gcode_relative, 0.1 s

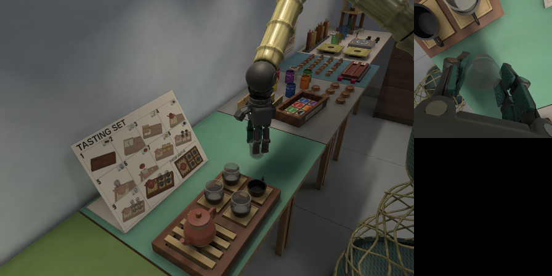R 656 -21 885, 0 -1 -100, 31 -95 1, 52. Camera 679 811 1460, 14 -82 -56, -99 -14 -4

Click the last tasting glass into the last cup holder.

G91 G1 X-0.2 Y25.5 Z3.5 A0.0 B0.0 C0.0 S42.8
